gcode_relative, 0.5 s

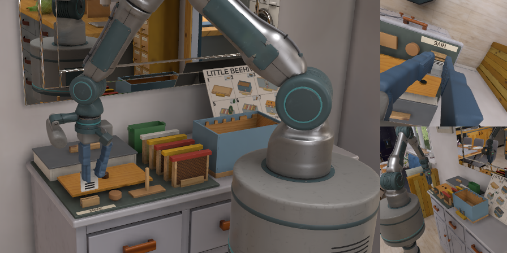R 418 383 108, 4 1 -100, -1 100 1, 19. Base. Camera -911 869 748, 81 -48 -33, -50 -86 3

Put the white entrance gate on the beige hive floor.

G91 G1 X1.1 Y-9.3 Z32.4 A0.0 B0.0 C0.0 S10.6
